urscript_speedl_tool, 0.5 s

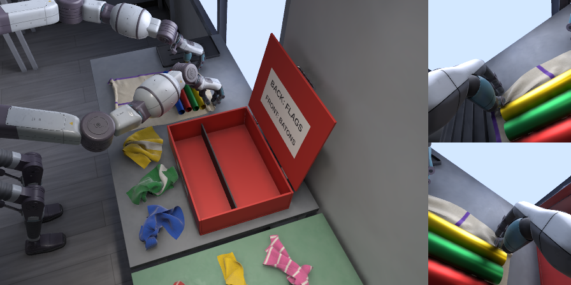R -17 1234 1236, 1 100 1, 94 -1 33, 5, tips 22 46 152, 30 71 154, 6 72 154. L -99 1234 1477, 0 100 1, -95 0 -32, 9, tips 22 -43 152, 30 -72 154, 6 -74 155. Base. Camera 1254, 0 78 63, 100 0 0

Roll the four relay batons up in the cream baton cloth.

speedl(in_tool([0.001, 0.016, -0.014, 0.24, 0.00, 0.00]), a=5) # right
rq_move(203) # right
set_thumb([0.000, -0.015, 0.001]) # right
set_index([0.000, 0.016, 0.000]) # right
set_middle([0.000, 0.015, 0.002]) # right
speedl(in_tool([0.001, -0.014, -0.012, -0.23, 0.00, 0.00]), a=5) # left
rq_move(203) # left
set_thumb([0.000, 0.012, 0.001]) # left
set_index([0.000, -0.014, 0.000]) # left
set_middle([0.000, -0.013, 0.000]) # left
set_base([0.000, 0.000, 0.000])
